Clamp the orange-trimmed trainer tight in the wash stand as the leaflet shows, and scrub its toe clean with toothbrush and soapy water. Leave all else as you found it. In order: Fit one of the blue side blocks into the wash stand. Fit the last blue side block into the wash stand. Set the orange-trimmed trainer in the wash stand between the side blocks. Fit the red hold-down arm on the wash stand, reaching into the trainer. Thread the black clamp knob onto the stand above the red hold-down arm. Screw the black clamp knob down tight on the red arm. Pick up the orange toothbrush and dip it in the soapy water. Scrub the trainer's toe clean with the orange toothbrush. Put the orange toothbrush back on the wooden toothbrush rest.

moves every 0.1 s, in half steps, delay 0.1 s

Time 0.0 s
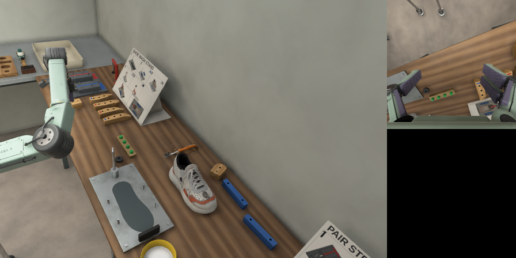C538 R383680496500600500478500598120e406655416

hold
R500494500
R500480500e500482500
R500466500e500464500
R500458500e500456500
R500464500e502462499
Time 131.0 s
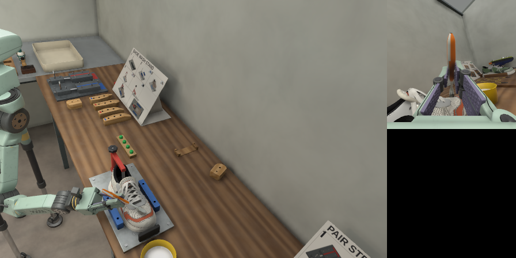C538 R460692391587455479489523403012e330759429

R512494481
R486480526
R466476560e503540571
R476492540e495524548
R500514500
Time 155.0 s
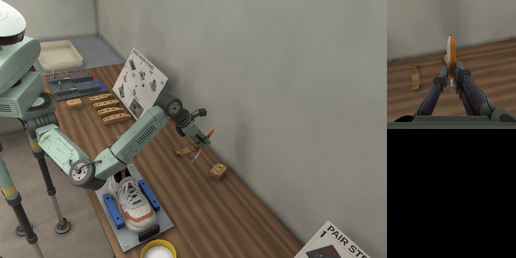C538 R532674456556580519536497407012e434679404

R470556574479490543500e544456561
R470556574479490543500e538438563
R470556574479490543500e531424566
R470556572479490543500e530432576
R472556571479490543500e534444594
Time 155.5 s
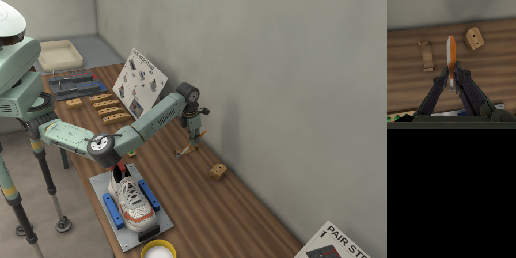C538 R524690476518598504546496412012e445664421

R473556569481490543500e536464604
R474550566481490538500e533480607
R478544558484490533500e527492605
R481534544488494525500e518496585
R488520527491496516500e508502554
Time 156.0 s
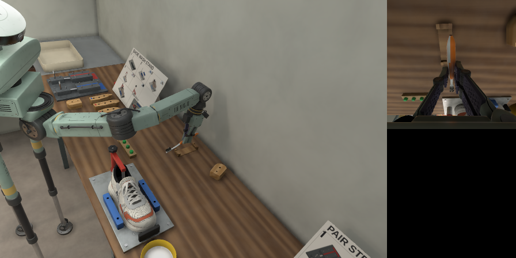C538 R517704494482598488555500417012e454656448

R494508513
hold
R500502500500500500500
hold
R503502501
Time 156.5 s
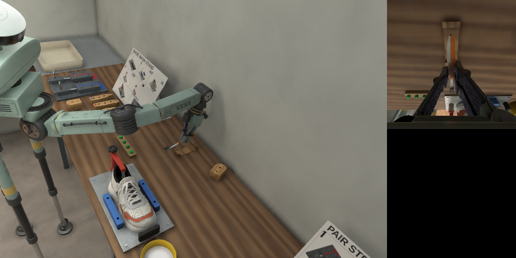C538 R516705496477596484556500417012e455656455

R503518501
R503536503
R505548502
R505546502
R503534503
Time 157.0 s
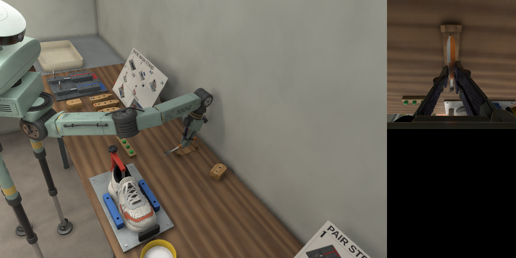C538 R517712496477596484556500417012e456659455

R501526502
R500520500
R501518497
R502516499
R500518500
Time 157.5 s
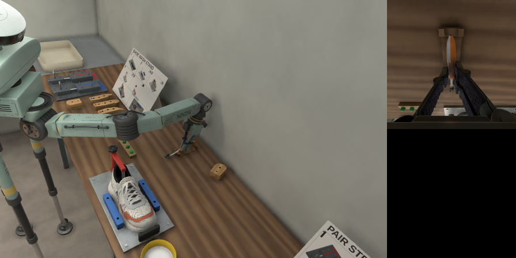C538 R517719497477596484556500417012e457663455

R500518500
hold
R503512501
hold
hold
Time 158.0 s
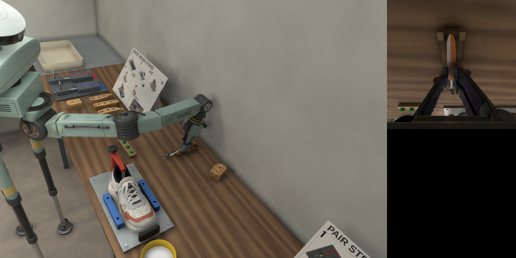C538 R517720497476596484556500417013e457663456

hold
R500502500500500500500
hold
hold
hold
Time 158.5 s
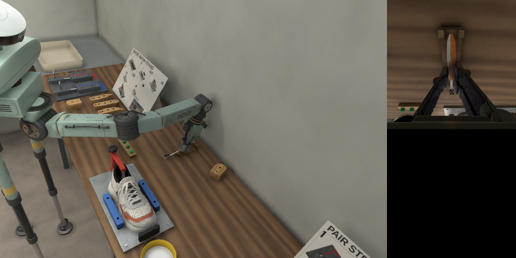C538 R517720497476596483556500417012e457663456

R500500500
hold
hold
hold
hold
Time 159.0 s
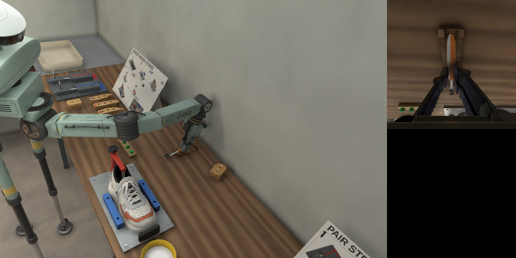C538 R517720497476596484556500417012e457663456

R500500500500500500510
hold
hold
hold
hold
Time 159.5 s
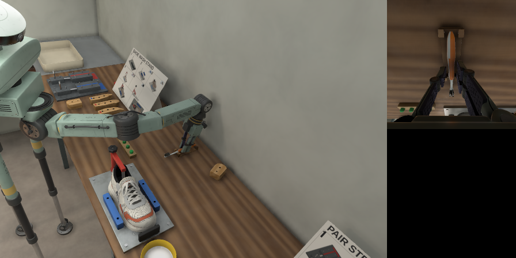C538 R517720497476596484556500417023e457663456

hold
hold
hold
R500500500500500500494
hold
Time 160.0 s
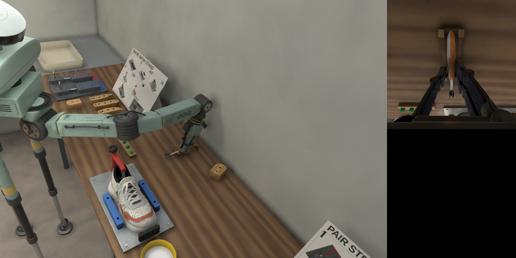C538 R517720497476596484556500417023e457663456

hold
hold
hold
R500500500500500500510
hold
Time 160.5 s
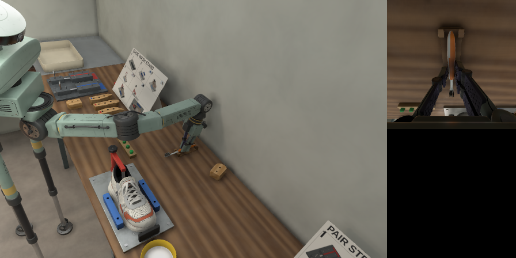C538 R517720497476596484556500417017e457663456

hold
hold
hold
hold
R500482500502500499500
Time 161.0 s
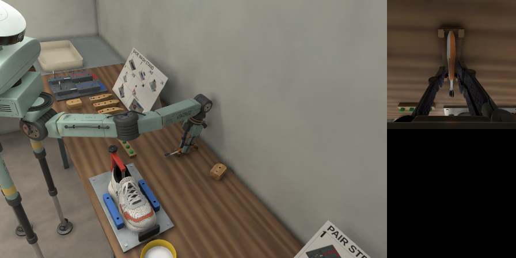C538 R517720497476596484556500417027e457663456

R497460499502500499540
R490436495503500497540
R480422490502500495540
R461416484508500491536
R444422477510500486500
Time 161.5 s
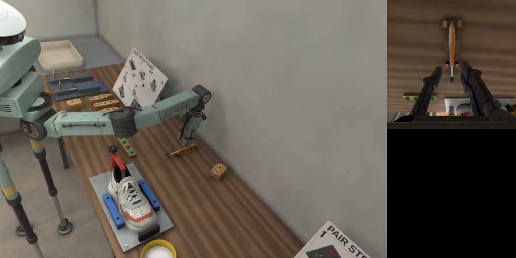C538 R514706496480597486556500417046e455657452

R438432475512502485500
R446444478511502488500
R461460486508500493500
R474476492505500496500
R488488496
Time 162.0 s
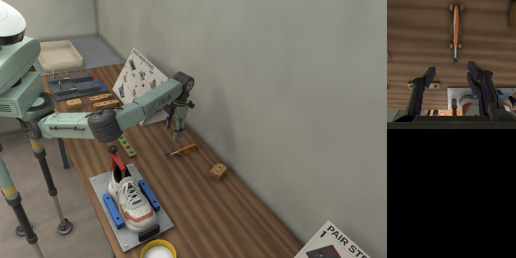C538 R500690490492599494556500417070e444645431

hold
R500500500
hold
hold
hold
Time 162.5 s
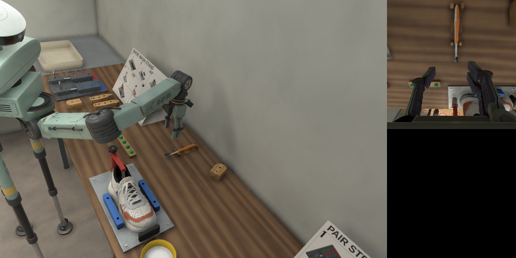C538 R499689490492600495556500417070e443644429

hold
hold
hold
hold
hold
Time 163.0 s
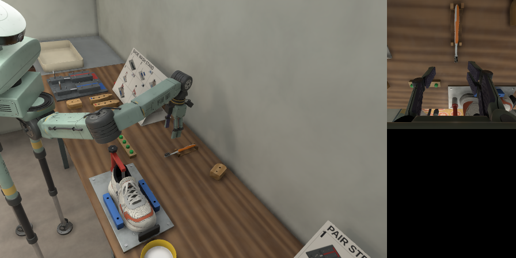C538 R499689490492600495556501417070e443644429

hold
hold
hold
hold
hold
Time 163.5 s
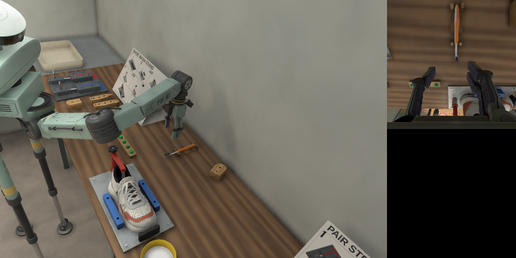C538 R499689490492600495556501417070e443644429

done
